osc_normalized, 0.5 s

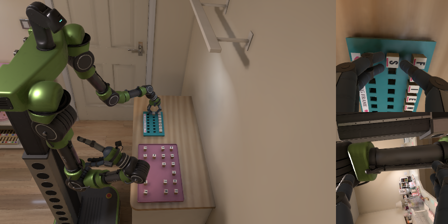R 176 -249 582, -95 29 -11, 10 -4 -99, 126, tips 0 -75 146, 12 74 147, -12 74 147. L 507 540 46, -3 0 -100, 100 -5 -3, 25, tips 0 22 145, 12 -21 147, -12 -20 147. Base. Camera 389 -869 1410, 12 71 -69, 99 -7 10

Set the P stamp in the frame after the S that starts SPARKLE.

[0.000, 0.000, 0.000, 0.000, 0.000, 0.000, -1.00, 0.000, 0.000, 0.000, 0.000, 0.000, 0.000, 0.000, 0.000, 0.000, 0.161, -0.460, 0.161, 0.092, -0.461, -0.091, 0.15, 0.000, 0.061, 0.000, 0.000, -0.061, 0.000, 0.000, -0.062, 0.000, 0.000, 0.000, 0.000]
